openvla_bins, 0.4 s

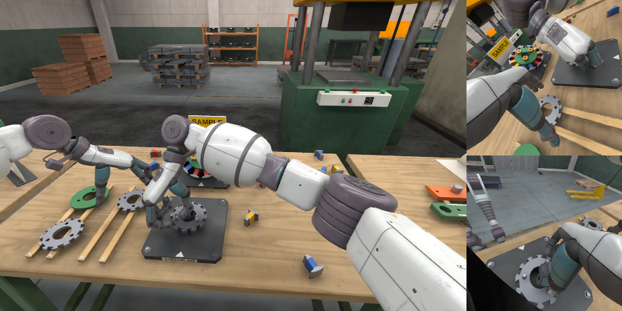R -161 186 600, 28 90 33, -80 41 -43, 12, tips 24 34 135, 27 77 137, 9 56 78. L -331 108 663, 0 85 52, -81 31 -50, 119, tips 22 14 152, 30 -130 154, 6 -130 154. Base. Head 4 32. Camera 520, 0 -85 -53

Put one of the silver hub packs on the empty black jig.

127 136 133 128 128 128 0 128 128 128 128 128 128 128 128 128 128 128 128 128 128 128 255 128 128 128 128 128 128 128 128 128 128 128 128 128 128
